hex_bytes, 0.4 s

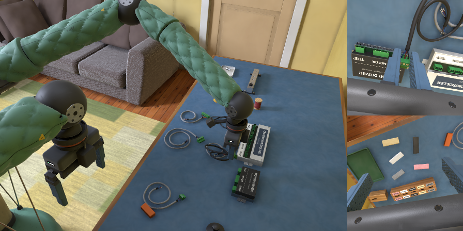R -199 506 418, 0 100 0, 48 0 87, 110. L 212 717 714, 3 100 0, 39 -1 92, 15. Camera 809, 1 61 79, 100 -1 0

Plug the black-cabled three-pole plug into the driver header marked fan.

8077F47FC8008008000007E37FDA7B800800800FFF
